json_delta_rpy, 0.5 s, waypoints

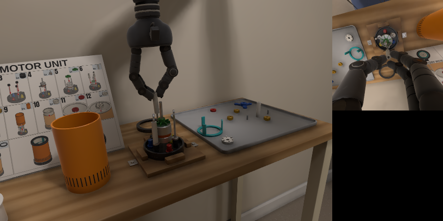R 586 -67 172, 0 0 -100, 58 81 -1, 2, tips 0 -13 177, 15 15 178, -15 9 178. Base. Camera 163 308 307, 68 -66 -32, -71 -70 -7

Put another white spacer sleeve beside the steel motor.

{"arm": {"position": {"x": 0.2, "y": -2.3, "z": -54.8}, "rotation": {"roll": 0.1, "pitch": -0.1, "yaw": 0.0}, "grip": 0.00, "thumb": {"thumb_x": 0.0, "thumb_y": 3.1, "thumb_z": -1.2}, "index": {"index_x": 0.0, "index_y": -3.9, "index_z": -1.5}, "middle": {"middle_x": 0.0, "middle_y": 0.6, "middle_z": -0.1}}}
